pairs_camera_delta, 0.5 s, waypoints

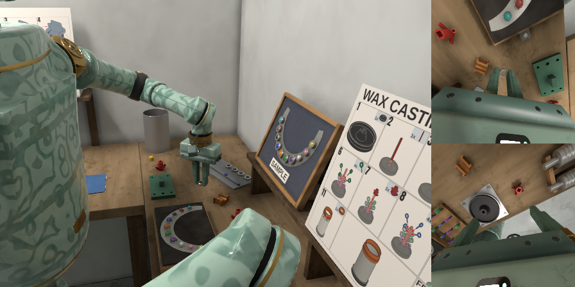R 32 299 402, -1 92 39, -6 39 -92, 110. L -43 109 1021, -1 92 39, -91 -18 39, 17. Base. Camera 1394, 1 -92 -39

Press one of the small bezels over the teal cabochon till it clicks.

R: position x=+0 y=+0 z=+0 | L: position x=-27 y=+41 z=-80 rotation rx=-0.3 ry=+4.6 rz=+2.6 grip=-17 | base forward=+0 left=+0 turn_left=-0.1
